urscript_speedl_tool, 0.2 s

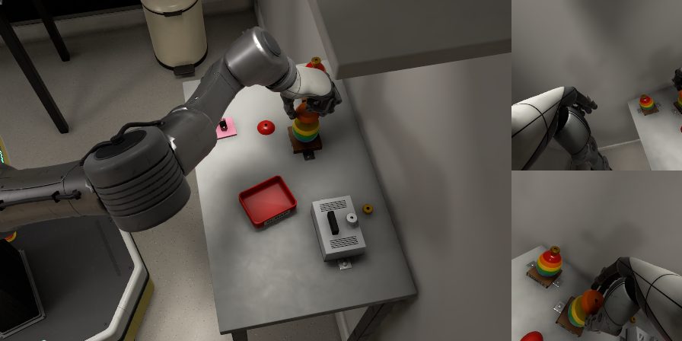R 94 858 637, 1 100 1, 98 -1 19, 44, tips 14 20 134, 26 80 136, 7 80 136, -11 45 63. L -77 657 851, 0 100 0, -88 0 -48, 104, tips 9 10 133, 25 -112 135, 7 -113 135, -11 -113 131. Base. Camera 969, -1 87 50, 100 1 0

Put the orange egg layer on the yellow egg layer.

speedl(in_tool([-0.002, 0.002, 0.036, 0.00, 0.00, 0.00]), a=5) # right
rq_move(183) # right
set_thumb([0.000, 0.000, 0.000]) # right
set_index([0.000, 0.000, 0.000]) # right
set_middle([0.000, 0.000, 0.000]) # right
set_ring([0.000, 0.000, 0.000]) # right
speedl(in_tool([0.000, 0.000, 0.000, 0.00, 0.00, 0.00]), a=5) # left
rq_move(0) # left
set_thumb([0.000, 0.000, 0.000]) # left
set_index([0.000, 0.000, 0.000]) # left
set_middle([0.000, 0.000, 0.000]) # left
set_ring([0.000, 0.000, 0.000]) # left
set_base([0.000, 0.000, 0.00])
